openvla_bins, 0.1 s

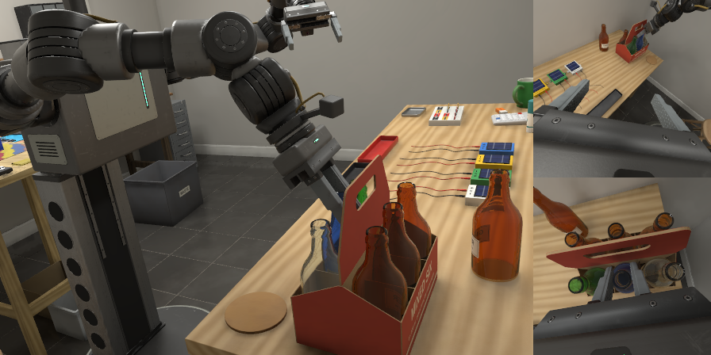R 116 45 643, 59 81 4, -45 37 -81, 29. L 119 -338 1098, 17 80 -57, -98 17 -5, 110. Camera 446, -13 -93 -35

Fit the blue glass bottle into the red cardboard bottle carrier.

128 130 129 128 128 128 0 128 128 128 128 128 128 255
